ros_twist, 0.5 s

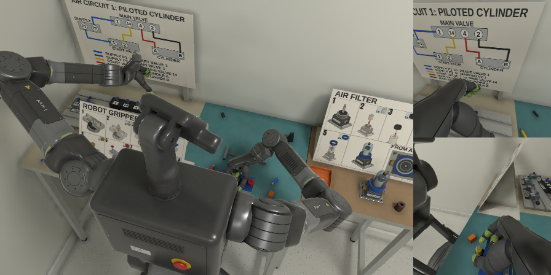R 307 -94 77, -62 -1 -79, -1 100 0, 13, tips 16 27 124, 15 66 126, 6 43 72, -10 40 63, -21 39 58. L 532 303 270, 29 -51 -81, -86 -50 0, 96, tips 15 12 123, 21 -106 124, 4 -106 125, -13 -107 122, -28 -104 102. Base. Camera -355 -198 1159, 61 19 -77, 30 -95 0

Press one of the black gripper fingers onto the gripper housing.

right_twist: {linear: {x: 0.009, y: 0.001, z: 0.021}, angular: {x: 0.00, y: 0.00, z: 0.00}}
right_gripper: {position: 0.013}
right_thumb: {thumb_x: 0.000, thumb_y: 0.000, thumb_z: 0.000}
right_index: {index_x: 0.000, index_y: 0.000, index_z: 0.000}
right_middle: {middle_x: 0.002, middle_y: 0.000, middle_z: 0.002}
right_ring: {ring_x: 0.000, ring_y: -0.003, ring_z: 0.004}
right_little: {little_x: -0.001, little_y: 0.000, little_z: 0.002}
left_twist: {linear: {x: 0.000, y: 0.000, z: 0.000}, angular: {x: 0.00, y: 0.00, z: 0.00}}
left_gripper: {position: 0.096}
left_thumb: {thumb_x: 0.000, thumb_y: 0.000, thumb_z: 0.000}
left_index: {index_x: 0.000, index_y: 0.000, index_z: 0.000}
left_middle: {middle_x: 0.000, middle_y: 0.000, middle_z: 0.000}
left_ring: {ring_x: 0.000, ring_y: 0.000, ring_z: 0.000}
left_little: {little_x: 0.000, little_y: 0.000, little_z: 0.000}
cmd_vel: {linear: {x: 0.000, y: 0.000}, angular: {z: 0.000}}
